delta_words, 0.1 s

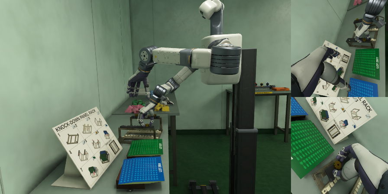R -9 382 1281, 1 100 1, -96 1 -29, 34, tips 15 22 124, 24 70 125, 7 71 125, -10 41 59, -22 40 53. L -27 161 1025, 0 100 1, 57 0 -82, 96, tips 15 12 123, 21 -106 124, 4 -106 125, -13 -107 122, -28 -104 102. Base. Camera 1336, -1 16 99, 100 5 0

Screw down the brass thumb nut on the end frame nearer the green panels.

R right 1 up 1 ccw 30 close 1t500501500i500500500m500500500r500499505l500499503 L down 1 near 1 B500500500
